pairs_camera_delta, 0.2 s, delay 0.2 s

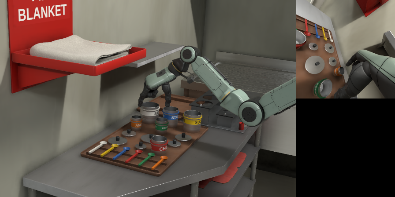R 23 20 1885, -13 81 57, -98 -2 -19, 67, tips 20 -3 149, 20 114 150, 8 52 89, -14 48 79. Base. Camera 716, 5 -95 -30

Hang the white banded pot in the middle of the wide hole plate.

position x=-9 y=-17 z=+86 rotation rx=+15.9 ry=-6.4 rz=+1.8 grip=-1 thumb thumb_x=+0 thumb_y=+1 thumb_z=+0 index index_x=+0 index_y=+1 index_z=+0 middle middle_x=+0 middle_y=+0 middle_z=+1 ring ring_x=+0 ring_y=+1 ring_z=+0 | base forward=+0 left=+0 turn_left=+0.0
